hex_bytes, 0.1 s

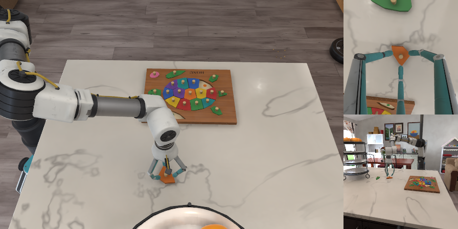R -25 970 469, 0 100 0, -93 0 37, 50, tips 0 -32 199, 27 16 199, -27 16 199. Base. Camera 1013, 0 80 60, 100 0 0

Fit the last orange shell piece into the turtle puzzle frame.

7FA803846800800800BCB80082D7FC7D97E68018227E47FC800800800
